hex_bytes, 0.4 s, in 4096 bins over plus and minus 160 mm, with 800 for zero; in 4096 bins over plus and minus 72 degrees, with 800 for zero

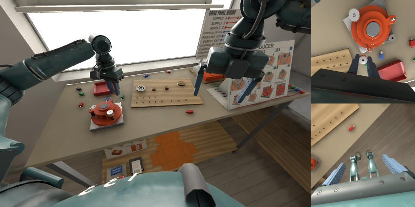R 181 206 260, 0 100 0, 97 0 -26, 110. L -193 324 429, 0 100 0, -92 0 39, 23. Base. Camera 425, 0 68 73, 100 0 0

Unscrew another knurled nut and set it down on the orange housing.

8008008008008008000007ED7F998F80280087CD32800800800
